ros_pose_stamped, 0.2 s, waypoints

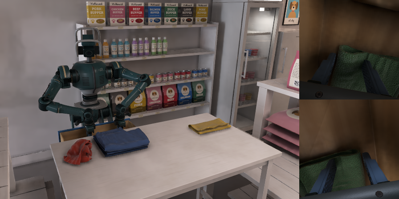R 375 -123 808, -15 0 -99, -99 -1 15, 50. L 379 116 806, -14 0 -99, 99 0 -14, 50. Base. Camera 2158 -521 1723, -85 42 -33, 45 90 1
right_pose: {position: {x: 0.3752, y: -0.1234, z: 0.8081}, orientation: {x: 0.709, y: -0.701, z: -0.054, w: 0.053}}
right_gripper: {position: 0.0502}
left_pose: {position: {x: 0.3787, y: 0.1163, z: 0.8058}, orientation: {x: -0.704, y: -0.707, z: 0.048, w: 0.049}}
left_gripper: {position: 0.0503}
base: {forward: 0.0000, left: 0.0000, turn_left: 0.000}

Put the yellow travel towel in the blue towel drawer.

right_pose: {position: {x: 0.3719, y: -0.1240, z: 0.8090}, orientation: {x: 0.709, y: -0.701, z: -0.056, w: 0.056}}
right_gripper: {position: 0.0517}
left_pose: {position: {x: 0.3756, y: 0.1169, z: 0.8067}, orientation: {x: -0.704, y: -0.707, z: 0.051, w: 0.054}}
left_gripper: {position: 0.0524}
base: {forward: 0.0001, left: 0.0002, turn_left: 0.000}
